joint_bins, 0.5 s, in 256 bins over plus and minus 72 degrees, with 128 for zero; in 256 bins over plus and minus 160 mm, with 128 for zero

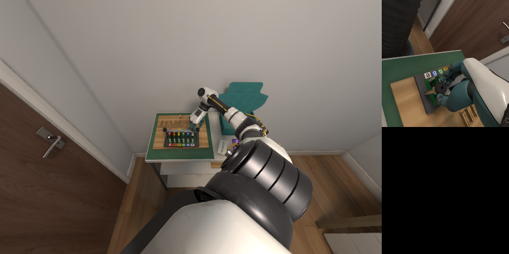R joints 12 53 76 89 -95 -91, 367 -475 125, 1 0 -100, 13 99 0, 26, tips 15 27 124, 24 68 125, 6 67 125, -10 40 66, -21 39 60. Torso joints 457. Base. Head -47 49. Camera 43 -64 753, 44 -48 -76, -74 -68 0

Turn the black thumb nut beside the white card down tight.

138 121 119 117 112 110 67 128 128 129 128 128 128 128 128 128 128 128 128 128 128 128 128 128 128 128 128 128
